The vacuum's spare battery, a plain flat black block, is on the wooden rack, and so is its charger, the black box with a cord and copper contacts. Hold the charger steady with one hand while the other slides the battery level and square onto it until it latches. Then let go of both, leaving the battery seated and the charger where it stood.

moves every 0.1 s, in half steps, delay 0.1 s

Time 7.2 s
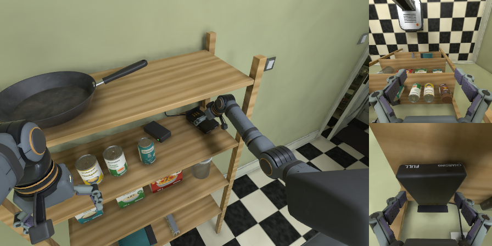C540 R526673455467582547418500443106e576632353 L439611299500600500411500454106e465541222

hold
hold
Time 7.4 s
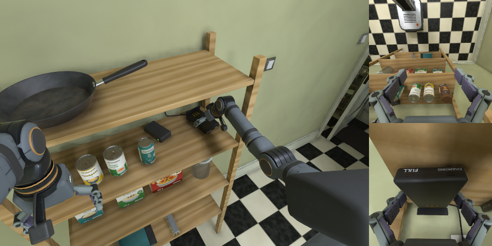C540 R526674455467582547418500443106e576633353 L439611299500600500411500454106e465541222

R502498498500500500487
hold
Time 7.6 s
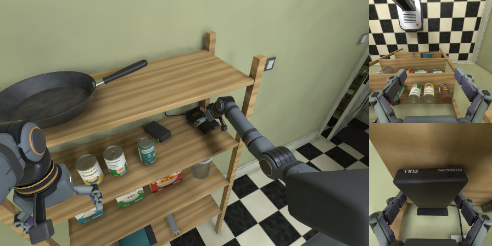C540 R526674455467582547418500443106e576633352 L439611299500600500411500454106e465541222

hold
R504498496
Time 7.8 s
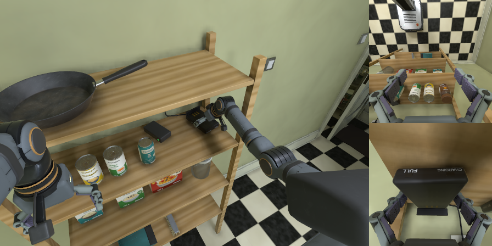C540 R525674455467582547418500443102e576632353 L439611299500600500411500454106e465541222

hold
hold
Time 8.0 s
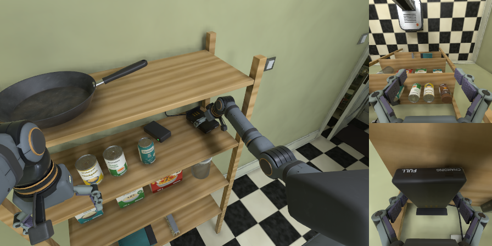C540 R525674455467582547418500443101e576632353 L439611299500600500411500454106e465541222

R504498496500500500491
hold
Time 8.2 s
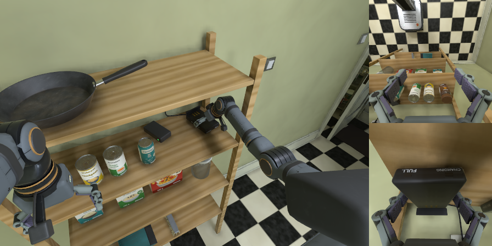C540 R525674455467582547418500443101e576632353 L439611299500600500411500454106e465541222

hold
R499498486
R492498471500498500500
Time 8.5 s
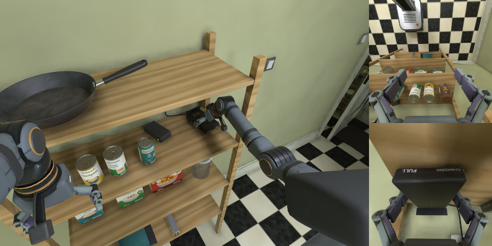C540 R526674455467582547418500443101e576633353 L439611299500600500411500454106e465541222

R486498455500496500500
R481498440500492500500
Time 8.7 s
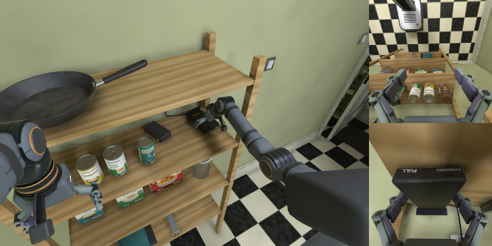C540 R525674453467582547418500443101e576635351 L439611299500600500411500454106e465541222

R482498426500486500500
R485498416500482500500
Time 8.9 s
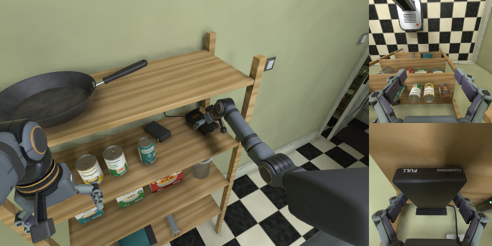C540 R524674449467582547419500442101e576640349 L439611299500600500411500454106e465541222

R489498413498476500500
R495498413498472500500
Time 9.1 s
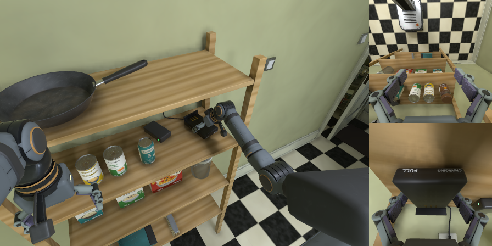C540 R522674443465582545422500438101e577645345 L439611299500600500411500454106e465541222

R501498420498470500500
R506498428500470500500
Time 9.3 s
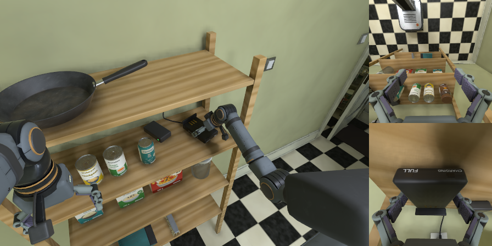C540 R521674436462582543426500432100e578650341 L439611299500600500411500454106e465541222

R509498441500470502500
R510498451500474502500
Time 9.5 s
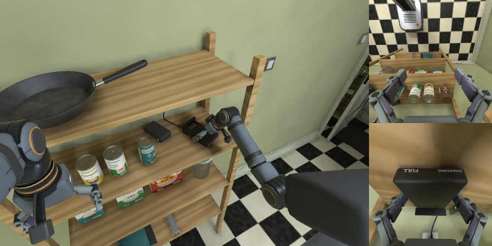C540 R522674430458582539432501426100e580654338 L439611299500600500411500454106e465541222

R511498461498478500500
R509496469498484500510
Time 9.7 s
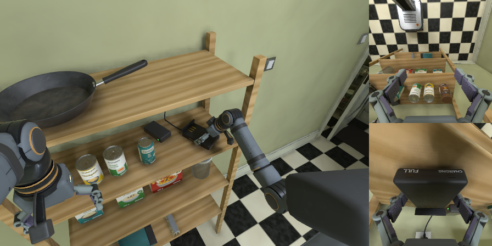C540 R522674425455582536438501421100e582656336 L439611299500600500411500454106e465541222

R508498481
R505498488500494502500
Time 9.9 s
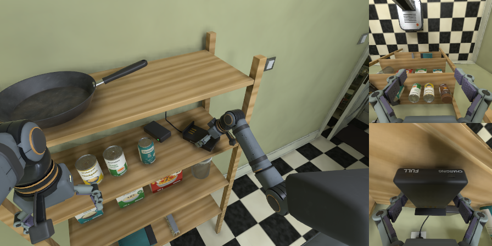C540 R523674423453582533442501418101e583657336 L439611299500600500411500454106e465541222

hold
hold
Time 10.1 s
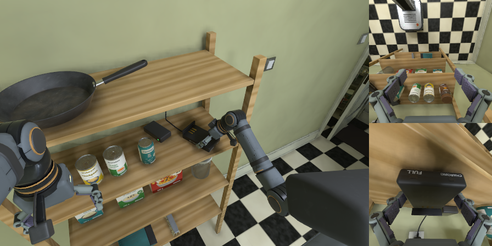C540 R523674422453582532444500417106e584658335 L439611299500600500411500454106e465541222

hold
hold
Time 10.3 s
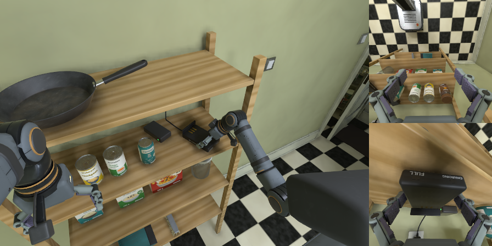C540 R523674421452582532445500417106e584658335 L439611299500600500411500454106e465541222

hold
hold
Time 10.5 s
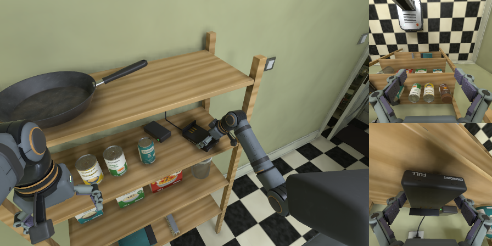C540 R523674422452582532445500417106e584658335 L439611299500600500411500454106e465540222

R502488498500506500500
R500476498500512500500
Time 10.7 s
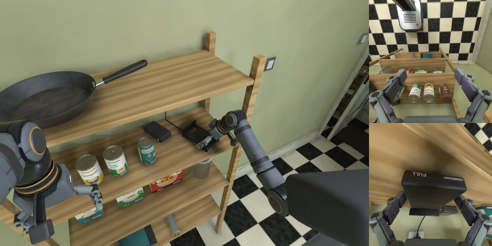C540 R523674422452582532444500417106e584658335 L439611299500600500411500454106e465540222

R494454500500516500500
R482438501502516502500
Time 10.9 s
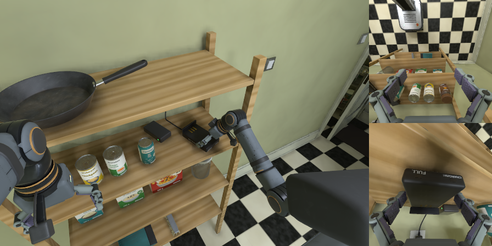C540 R523672422453582534441500419106e584658335 L439611299500600500411500454106e465540222

R454426504507512509500
R423424506513508515500
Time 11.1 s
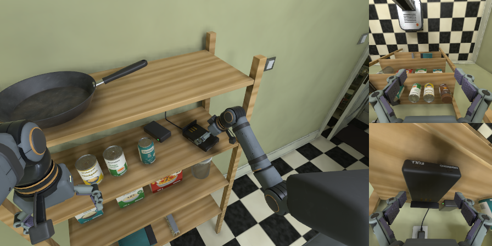C540 R521667422454581536438500422106e581657336 L439611299500600500411500454106e465540222

R395438509518506522500
R379458510522506526500
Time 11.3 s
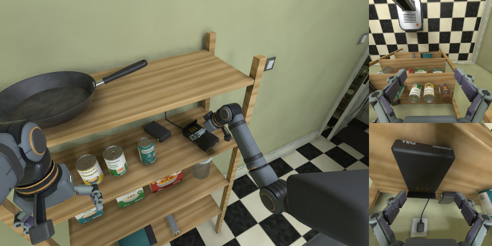C540 R517662422453579539436500423106e577655336 L439611299500600500411500454106e465540222

R373482510522506526500
R371498510522504526500
